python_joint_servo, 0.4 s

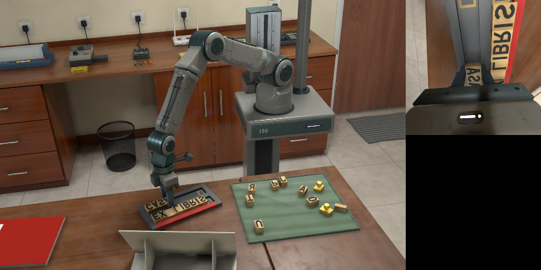R joints 57 57 11 83 -14 42 -154, 438 -456 32, 0 0 -100, 92 39 0, 35. Torso joints 525. Base. Camera 1616 -417 928, -87 7 -49, 11 99 -5
arm.servo_j([0.996, 0.990, 0.185, 1.449, -0.236, 0.730, -2.683])
arm.gripper.move(0.035)
torso.move(0.525)
base.move(0.000, 0.000, 0.000)

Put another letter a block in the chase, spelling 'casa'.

arm.servo_j([0.998, 0.991, 0.186, 1.445, -0.237, 0.732, -2.685])
arm.gripper.move(0.050)
